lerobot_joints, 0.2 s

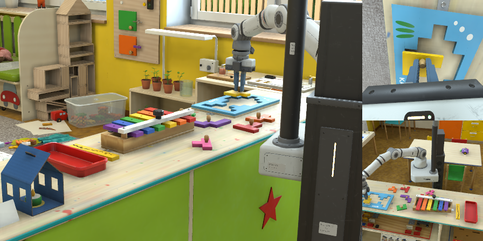R joints -45 63 46 1 71 -132, 575 523 59, -1 0 -100, -6 -100 0, 13. Torso joints 412. Base. Camera -1676 -241 562, 88 40 -26, 42 -91 2
{"j1.pos": -45.3, "j2.pos": 63.1, "j3.pos": 46.2, "j4.pos": 0.5, "j5.pos": 70.9, "j6.pos": -131.7, "grip.pos": 12, "t1.pos": 412.4, "forward.pos": 0.0, "left.pos": 0.0, "turn_left.pos": 0.0}

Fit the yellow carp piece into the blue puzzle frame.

{"j1.pos": -45.4, "j2.pos": 63.7, "j3.pos": 46.5, "j4.pos": 0.0, "j5.pos": 70.1, "j6.pos": -131.9, "grip.pos": 0, "t1.pos": 412.3, "forward.pos": 0.0, "left.pos": 0.0, "turn_left.pos": 0.0}
